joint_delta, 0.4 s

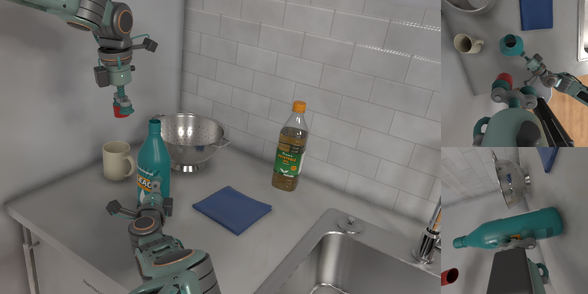R joints 71 -12 56 43 -30 27 8, 715 207 1011, 80 60 0, 0 -1 -100, 0. L joints 142 5 9 79 15 -56 145, 647 248 1236, 12 -4 -99, -44 -90 -2, 0. Torso joints 786. Camera 56 -394 1592, 75 48 -45, 58 -81 9

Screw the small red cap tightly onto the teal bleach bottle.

R498497500493502497502500 L486511508481495485503500
